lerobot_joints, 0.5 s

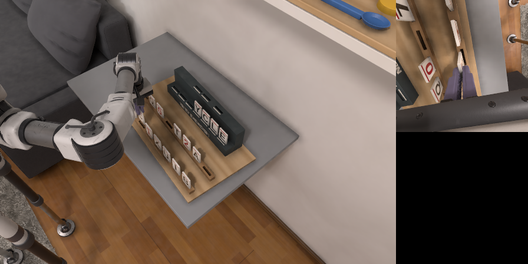R joints 60 103 -97 124 -83 77 -30, 641 9 112, 0 0 -100, -100 -4 0, 5. Torso joints 596. Base. Camera 422 -733 987, 32 50 -81, 84 -54 0
{"j1.pos": 59.8, "j2.pos": 103.0, "j3.pos": -97.2, "j4.pos": 123.8, "j5.pos": -83.0, "j6.pos": 76.8, "j7.pos": -30.2, "grip.pos": 4, "t1.pos": 595.5, "forward.pos": 0.0, "left.pos": 0.0, "turn_left.pos": 0.0}

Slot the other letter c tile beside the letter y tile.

{"j1.pos": 53.7, "j2.pos": 104.5, "j3.pos": -93.7, "j4.pos": 105.6, "j5.pos": -76.8, "j6.pos": 82.7, "j7.pos": -42.0, "grip.pos": 0, "t1.pos": 595.5, "forward.pos": 0.1, "left.pos": -0.1, "turn_left.pos": 0.0}
